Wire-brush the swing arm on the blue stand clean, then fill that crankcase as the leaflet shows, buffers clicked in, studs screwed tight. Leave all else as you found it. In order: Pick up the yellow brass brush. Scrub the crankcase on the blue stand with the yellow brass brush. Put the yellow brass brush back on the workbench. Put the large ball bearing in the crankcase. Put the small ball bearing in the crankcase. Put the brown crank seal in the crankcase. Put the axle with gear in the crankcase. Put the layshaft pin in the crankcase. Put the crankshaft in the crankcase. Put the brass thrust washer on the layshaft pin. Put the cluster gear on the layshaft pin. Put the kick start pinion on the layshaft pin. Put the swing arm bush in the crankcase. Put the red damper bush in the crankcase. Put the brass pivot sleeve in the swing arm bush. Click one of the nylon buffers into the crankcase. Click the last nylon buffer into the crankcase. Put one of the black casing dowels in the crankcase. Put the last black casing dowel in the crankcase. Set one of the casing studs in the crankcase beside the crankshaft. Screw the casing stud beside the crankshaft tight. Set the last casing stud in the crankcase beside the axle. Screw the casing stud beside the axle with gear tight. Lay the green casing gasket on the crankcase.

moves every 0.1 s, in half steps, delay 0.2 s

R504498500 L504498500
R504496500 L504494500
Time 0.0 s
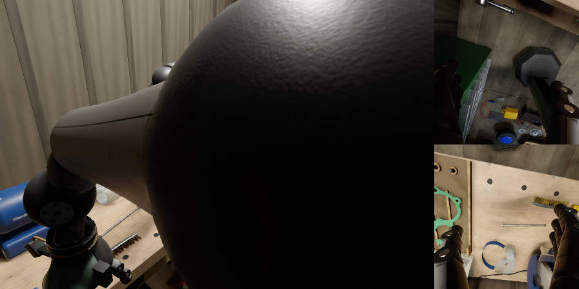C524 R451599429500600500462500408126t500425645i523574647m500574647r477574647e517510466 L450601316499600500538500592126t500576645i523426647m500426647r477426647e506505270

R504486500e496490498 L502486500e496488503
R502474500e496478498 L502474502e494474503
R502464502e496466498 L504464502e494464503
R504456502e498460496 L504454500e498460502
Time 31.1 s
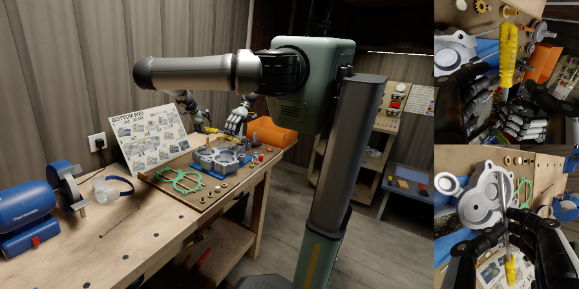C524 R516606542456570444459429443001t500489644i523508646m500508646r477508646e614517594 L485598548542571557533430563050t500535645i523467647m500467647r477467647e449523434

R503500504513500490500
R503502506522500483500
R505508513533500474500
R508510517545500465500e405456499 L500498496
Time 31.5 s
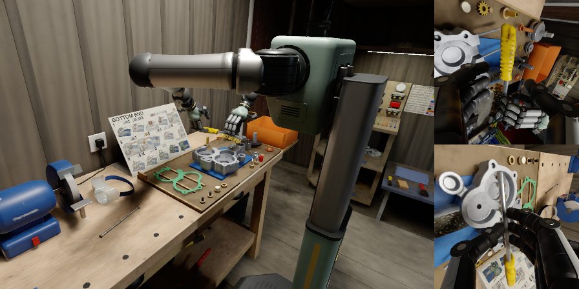C524 R517607543460576449455435438001t500489644i523508646m500508646r477508646e611515594 L483595546542571557532430564050t500535645i523467647m500467647r477467647e448521431

R508512521553500460500e376444491
R508512519553500458500e350446474
R506512515551502460500e348456461
R505522513540502471500e376480461
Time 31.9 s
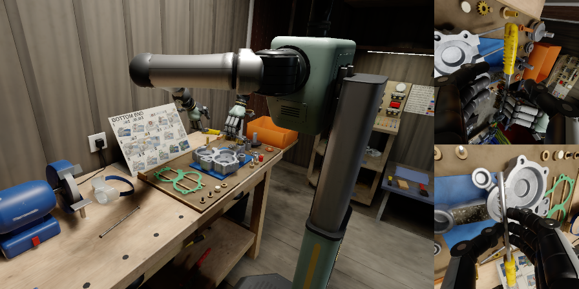C524 R518610548479594473444466425001t500489644i523508646m500508646r477508646e595507594 L483595546542571557532430564050t500535645i523467647m500467647r477467647e448521431

R505540511522500485500e426510475
R509546507e467526490
R507538505e488532499
R504522500e500528504
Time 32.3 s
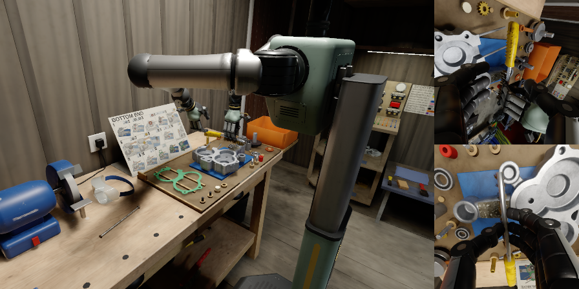C524 R519616551500600499440500420001t500489644i523508646m500508646r477508646e571503587 L482595545542571557532430563050t500535645i523467647m500467647r477467647e448521431

R502508498
hold
hold
hold
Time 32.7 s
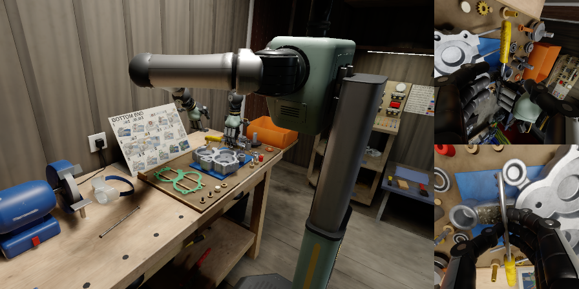C524 R520621552500600500440500420001t500489644i523508646m500508646r477508646e570508587 L483595546542571557532430564050t500535645i523467647m500467647r477467647e448521431

R500504496
R499514492
R497522492
R497524494
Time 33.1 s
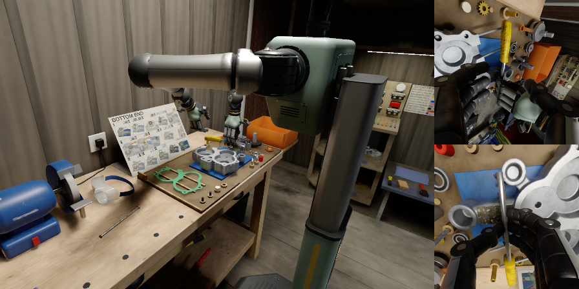C524 R520622551500600500440500420001t500489644i523508646m500508646r477508646e570509587 L483595545542571557532430564050t500535645i523467647m500467647r477467647e448521431

R490520503t500527484m500484493r500483492
R476516517
R487510508
R533506476
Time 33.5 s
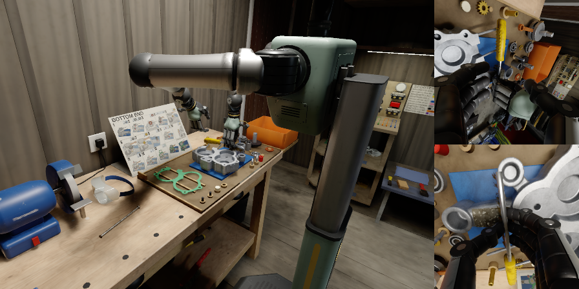C524 R518624551501600500440500420001t500489643i523508645m500508646r477508646e567511586 L484595545542571557532430563050t500535645i523467647m500467647r477467647e448521432

R537506474
R489506511
R480506518t500527484i500483492m500484492r500484493
R524504483
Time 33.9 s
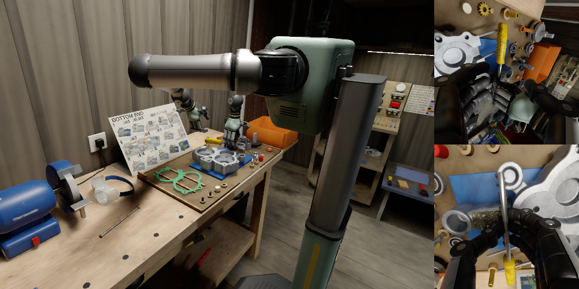C524 R520624549500600500440500420001t500490643i523508646m500508646r477508646e569511587 L482595546542571557532430564050t500535645i523467647m500467647r477467647e448521432

R533504476
R482506514
R473506521
R522504483
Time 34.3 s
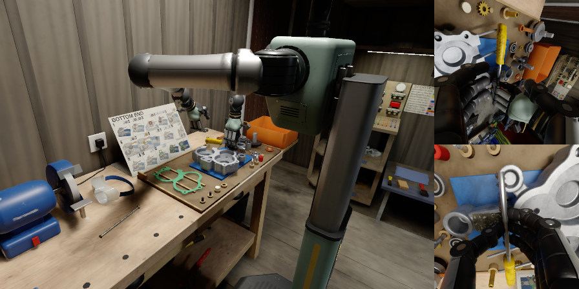C524 R521624549500600500440500420001t500490643i523508646m500508646r477508646e570512587 L483595545542571557532430564050t500535645i523467647m500467647r477467647e448521431

R533504476
R484506512
R476506519500500500500
R522506485
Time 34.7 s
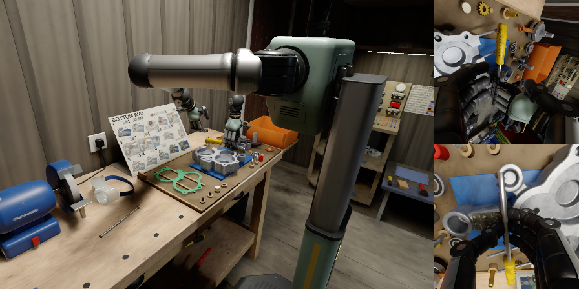C524 R520624549500600500440500420001t500490643i523508646m500508646r477508646e569512587 L483595545542571557532430564050t500535645i523467647m500467647r477467647e448521431

R533504476
R484506512
R477506519
R524506483
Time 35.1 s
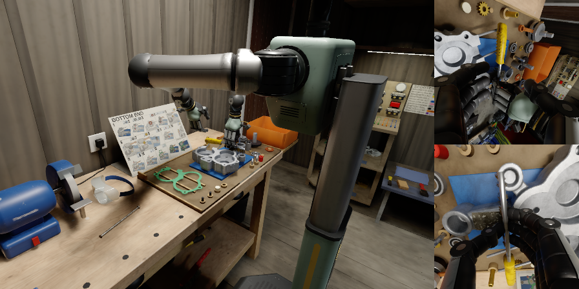C524 R520624549499600500440500420001t500490643i523508646m500508646r477508646e570513588 L483595546542571557532430564050t500535645i523467647m500467647r477467647e448521431

R533504476
R484506514
R477506519
R522506485
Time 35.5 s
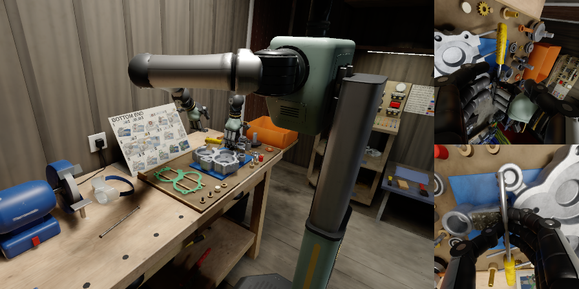C524 R520624549499600500440500420001t500490643i523508646m500508646r477508646e570513588 L483595546542571557532430564050t500535645i523467647m500467647r477467647e448521431

R533504476i500484492m500484493r500483491
R486506512
R476506519
R522506483
